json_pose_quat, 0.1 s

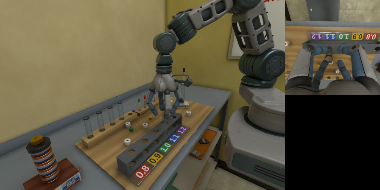R 400 117 145, 0 1 -100, 72 69 0, 48, tips 0 -34 157, 34 0 158, 0 33 158, -34 0 158. Base. Camera 131 575 424, 59 -72 -36, -78 -62 -6
{"arm": {"position": [0.400, 0.117, 0.145], "rotation": [0.002, -0.394, -0.919, -0.003], "gripper": 0.048, "thumb": [0.000, -0.034, 0.157], "index": [0.034, 0.000, 0.158], "middle": [0.000, 0.033, 0.158], "ring": [-0.034, 0.000, 0.158]}, "base": [0.000, 0.000, 0.000]}

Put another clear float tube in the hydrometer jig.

{"arm": {"position": [0.411, 0.118, 0.177], "rotation": [0.002, -0.394, -0.919, -0.002], "thumb": [0.000, -0.033, 0.158]}}
